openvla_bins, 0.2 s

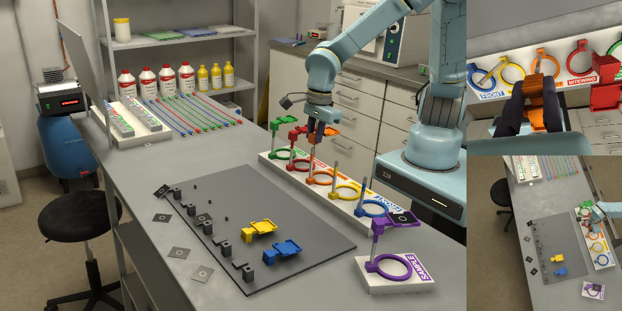R 208 -56 1101, -11 92 37, -50 -38 78, 23. Base. Camera 612, -1 -90 -44

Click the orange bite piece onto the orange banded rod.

128 132 130 129 129 125 0 128 128 128
